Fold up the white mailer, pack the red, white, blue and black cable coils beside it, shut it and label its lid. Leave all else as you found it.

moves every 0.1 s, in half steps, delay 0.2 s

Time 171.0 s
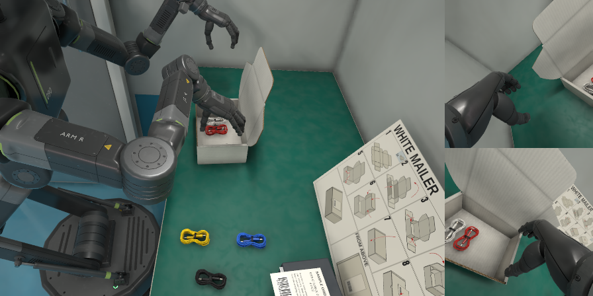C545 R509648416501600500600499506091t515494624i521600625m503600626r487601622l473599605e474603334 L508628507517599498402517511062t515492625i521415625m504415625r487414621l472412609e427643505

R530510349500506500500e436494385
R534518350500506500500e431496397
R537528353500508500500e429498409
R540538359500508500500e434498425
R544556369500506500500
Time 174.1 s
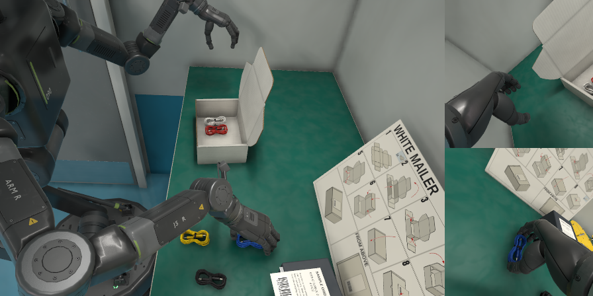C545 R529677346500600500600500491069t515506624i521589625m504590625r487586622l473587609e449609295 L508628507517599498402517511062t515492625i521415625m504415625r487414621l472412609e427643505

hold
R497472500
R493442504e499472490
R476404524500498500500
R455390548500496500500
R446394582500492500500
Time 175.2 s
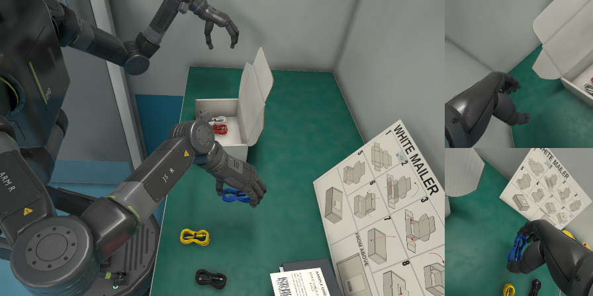C545 R518651367500600500600500497068t515506624i521589625m504589625r487583622l473585609e454601298 L508628507517599498402517511062t515492625i521415625m504415625r487414621l472412609e427643505

R466488650500490500500e566508615
R469500650500490500500e558512623
R473512651e548514633
R476524648501496501500e535518637
R479540643e521526634
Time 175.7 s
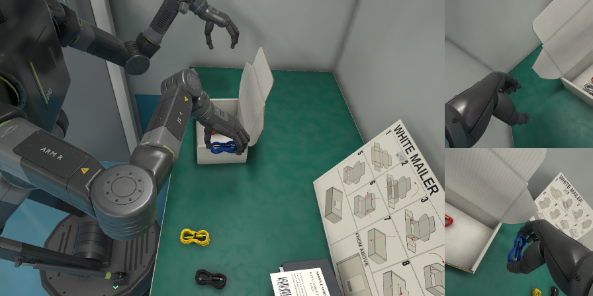C545 R510646403500600500600500505068t515506624i521589625m504589625r487583622l473585609e470601323 L508628507517599498402517511062t515492625i521415625m504415625r487414621l472412609e427643505

R481560629e508536627
R489582596e496546598
R496596561e487550564
R500588525
R500570506
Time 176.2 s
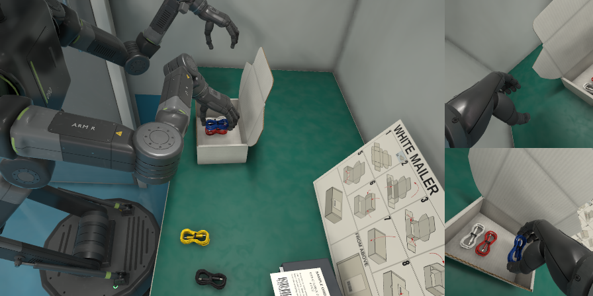C545 R505658436499600500600501507068t515506625i521589625m504589625r487583622l473585609e475608354 L508628507517599498402517511062t515492625i521415625m504415625r487414621l472412609e427643505

R500552497
R499540496
R499524499
hold
hold
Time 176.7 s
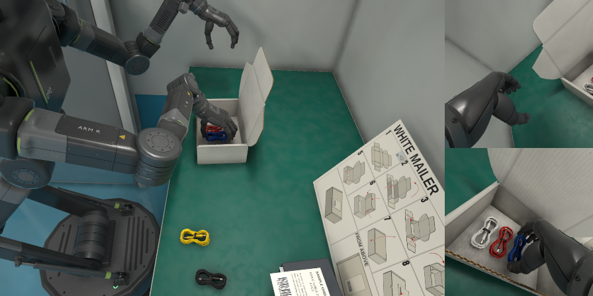C545 R506675440499600500600501507068t515506625i521589625m504589625r487583622l473585609e472617359 L508628507517599498402517511062t515492625i521415625m504415625r487414621l472412609e427643505

hold
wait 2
R499498496
R500498494
hold
hold
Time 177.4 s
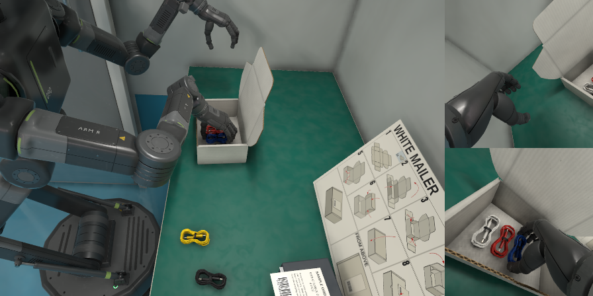C545 R506677440500600500600500507068t515506625i521589625m504589625r487583622l473585609e472618359 L508628507517599498402517511062t515492625i521415625m504415625r487414621l472412609e427643505

hold
R497496497t500506500i500496500m500498500
R497494497t500499500i500499500m500499500
R499492499i500501500m500501500r500501500l500501500
R500492497t500499500i500502500m500502500r500502500l500502500
Rt500499500i500503500m500503500r500503500l500503500
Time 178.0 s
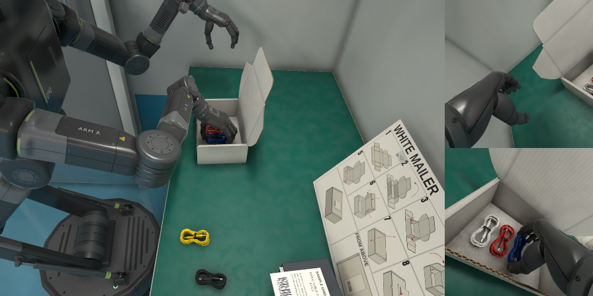C545 R506676439500600500600500507070t515504624i521589625m504589625r487583622l473585609e472618358 L508628507517599498402517511062t515492625i521415625m504415625r487414621l472412609e427643505

R499488499t500498500i500503500m500503500r500504500l500503500
R499464499t500492500i500508500m500508500r500513500l500508498
R497434494t500491500i500508500m500508500r500513500l500510497e513464493
R496406467i500506500r500511500l500509496e517450466
R493394436l499505498e516446436
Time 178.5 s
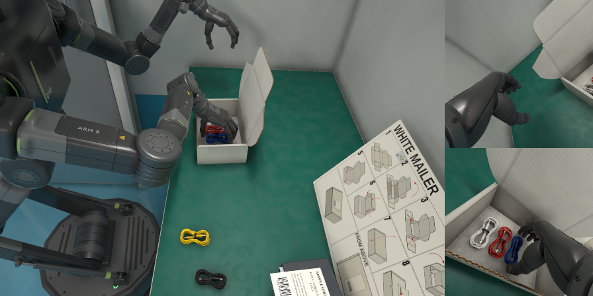C545 R506672439500600500600500507083t515498625i521596625m504596625r487593622l473593608e472616358 L508628507517599498402517511062t515492625i521415625m504415625r487414621l472412609e427643505

R493406397e506454401
R494428370500500500500e493462377
R497450353e478470361
R499464346500502500500e462476357
R500474344500506500500e449478361
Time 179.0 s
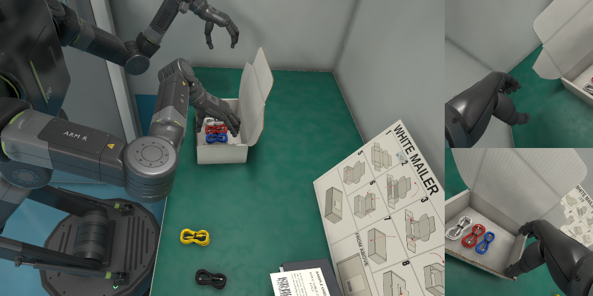C545 R505651419500600500600500507091t515494624i521600625m504600625r487600622l472599605e474605341 L508628507517598498402517511062t515492625i521415625m504415625r487414621l472412609e427643505

R499484343499510501500
R500492344499512501500
R500500344499514501500
R500508347500512500500e404482390
R502514346500512500500
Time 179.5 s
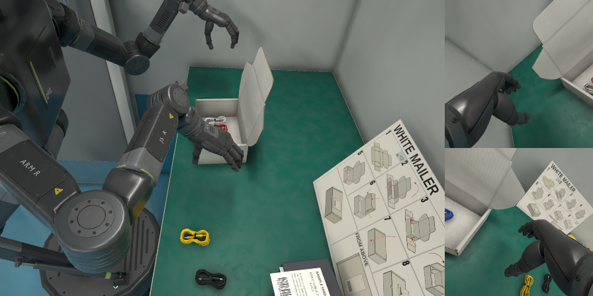C545 R505647381500600500600500500091t515494624i521600625m504600625r487600622l472599605e461601307 L508628507517599498402517511062t515492625i521415625m504415625r487414621l472412609e427643505

R502520349500512500500
R500528350499514501500
R502540354500514500500
R502554360500512500500
R502578380499510499500
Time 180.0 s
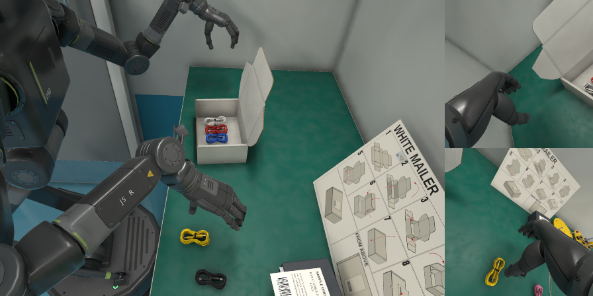C545 R505652345500600500599500490091t515494624i521600625m504600625r487600622l472599605e437597284 L508628507517599498402517511062t515492625i521415625m504415625r487414621l472412609e427643505

R502594405499508499500
R500574443
R500538475500504500500
hold
hold
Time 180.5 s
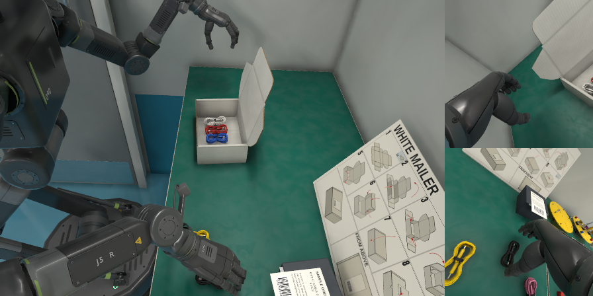C545 R506670321500600501599500483091t515494624i521600625m504600625r487600622l472599605e423597278 L508628506517599498402517511062t515492625i521415625m504415625r487414621l472412609e427643505

hold
hold
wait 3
R497498503
R499498504
hold
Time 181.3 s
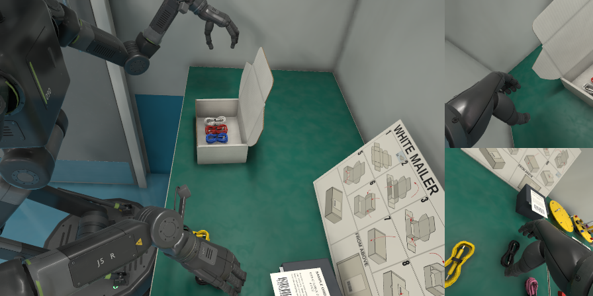C545 R506670321500600501598500482091t515494624i521600625m504600625r487600622l472599605e423597278 L508628507517599498402517511062t515492625i521415625m504415625r487414621l472412609e427643505

hold
hold
R487516501
R477532503
R479530501
R490512501
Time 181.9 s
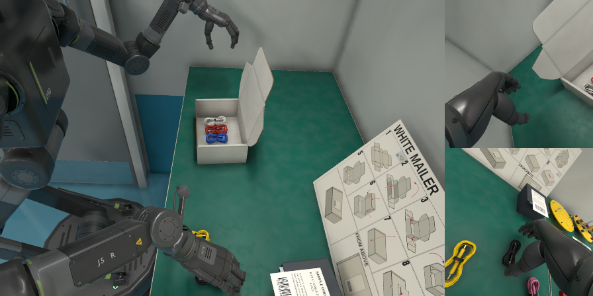C545 R505672321500600500598500482091t515494624i521600625m504600625r487600622l472599605e423597278 L508628507517599498402517511062t515492625i521415625m504415625r487414621l472412609e427643505

hold
hold
hold
R499504501t500506500i500494500m500494500r500495500l500495502
R499510501t500511500i500488500m500488500r500490500l501490504
R499510501t500511500i500488500m500488500r500489500l500489504
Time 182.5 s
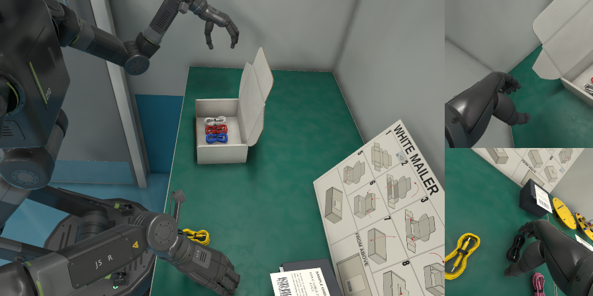C545 R503676321500600500598500482091t515494624i521600625m504600625r487600622l472599605e422598278 L508628507517599498402517511062t515492625i521415625m504415625r487414621l472412609e427643505

Rt500511500i500489500m500488500r500489500l500494501
Rt500502500i500499500m500499500l499498500
Rt500506500i500498500l499501499
Rt500511500i500496500m501500500l499503498
Rm500498500
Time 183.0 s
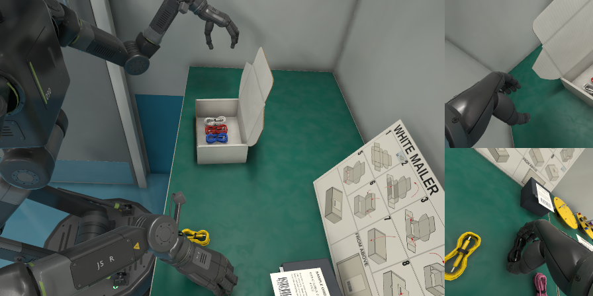C545 R503677321500600500598500482069t515504624i521588625m504588625r487585622l473583611e423598278 L508628507517599498402517511062t515492625i521415625m504415625r487414621l472412609e427643505

Rt500512500i500492500m500495500r500498500l499501498
Rm500494500r500497500
Rt501511500
Ri499493500
hold
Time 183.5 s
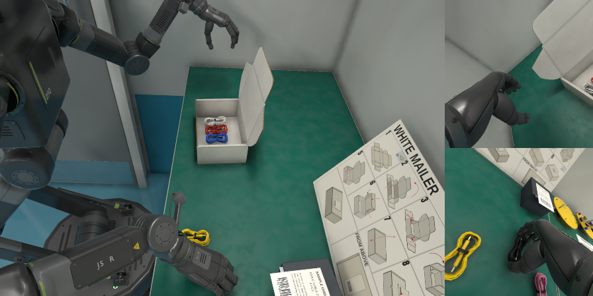C545 R503677321500600500598500482066t515506624i522587625m504588625r487582622l473583609e423598278 L508628507517599498402517511062t515492625i521415625m504415625r487414621l472412609e427643505

R499484501
R499460501
R500424517499498499500
R500394545497494500500
R499388581497492500500e530486510
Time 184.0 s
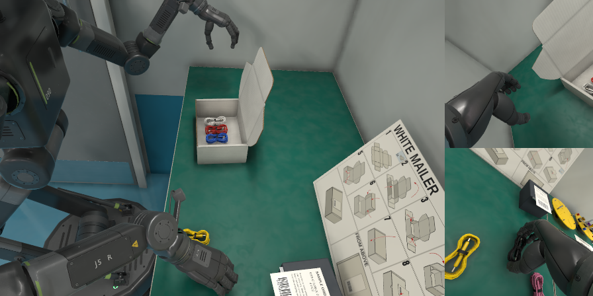C545 R503673321500600500598500482066t516506625i521587625m504588625r487582622l472584609e422598277 L508628507517599498402517511062t515492625i521415625m504415625r487414621l472412609e427643505

R498404612496488501500e561496524
R500428636496486501500e589506541
R500448647496486501500
R500462653497486500500
R501472654497486500500
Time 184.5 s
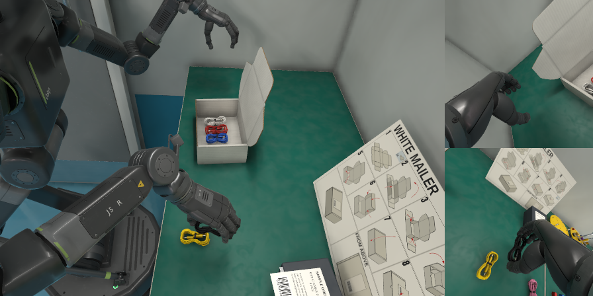C545 R503651345500600498600500491066t516506625i521587625m504588625r487582622l472584609e431596281 L508628507517599498402517511062t515492625i521415625m504415625r487414621l472412609e427643505

R501482654497488500500e613514605
R501488657497486500500e607510619
R500498656497486500500e593510625
R500506653497488500500e579516633
R500514653497492500500e568516641
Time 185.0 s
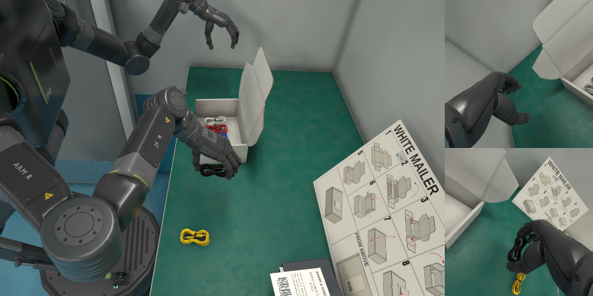C545 R504646382500600495600500502066t516506625i521587625m504588625r487582622l472584609e459600304 L508628507517599498402517511062t515492625i521415625m504415625r487414621l472412609e427643505

R501524651499494499500e552520646
R503540647t499512500e537524644
R504560634
R506576602
R504590558
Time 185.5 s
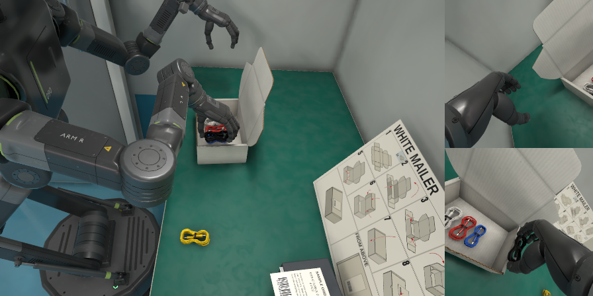C545 R505653419500600493600500507066t515506625i521587625m504588625r487582622l472584609e474604337 L508628507517599498402517511062t515492625i521415625m504415625r487414621l472412609e427643505

R504588518
R503572497e490532504
R501550493
R499538496
R497530497
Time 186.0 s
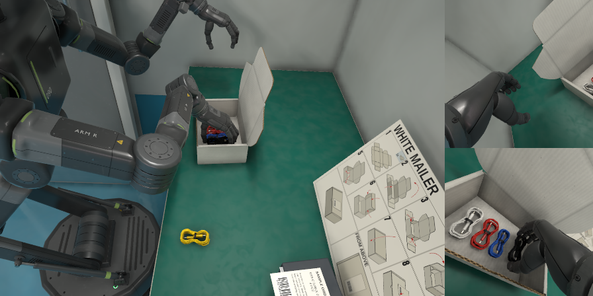C545 R507672429501600493600500507066t515506625i521587625m504588625r487582622l472584609e473614352 L508628507517599498402517511062t515492625i521415625m504415625r487414621l472412609e427643505

hold
hold
hold
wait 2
R499498496
R497498494
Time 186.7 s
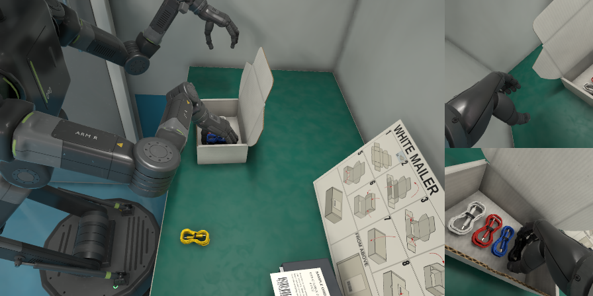C545 R507677429501600493600500508066t515506625i521587625m504588625r487582622l472584609e472617352 L508628507517599498402517511062t515492625i521415625m504415625r487414621l472412609e427643505

hold
hold
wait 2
Rt501512500i499493500m501494499 Lt516493501i501490499m500496501r500499500
Lt544469494i502475495m500481501r500490500l499497499
Lt555445477i504458484m500457495r498474498l496491497
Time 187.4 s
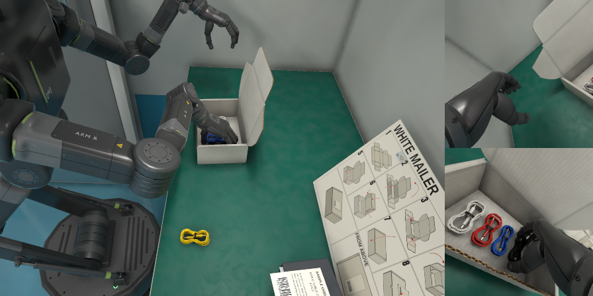C545 R506677429501600493600500507066t515506625i521587625m504588625r487582622l472584609e472617351 L508628507517599498402517511062t515492625i521415625m504415625r487414621l472412609e427643505

Lt537428460i504460480m500448485r497458488l492477488
Lt501432456i503472482m501459481r496454478l490472480
Lt486456470i502488491r497469480
Lt484480487i501492492m500490491
Lt490493496i501494494m500493493r499496495l498494494
